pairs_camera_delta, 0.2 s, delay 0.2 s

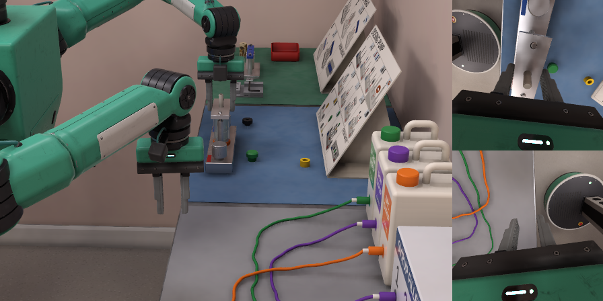R -93 96 1294, 1 91 41, -100 3 -4, 31. L -12 -111 1833, 0 92 39, 100 2 -5, 44. Base. Camera 760, 0 -92 -40

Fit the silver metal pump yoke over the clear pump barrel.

R: position x=+0 y=+0 z=+0 | L: position x=-1 y=+8 z=+3 grip=-12
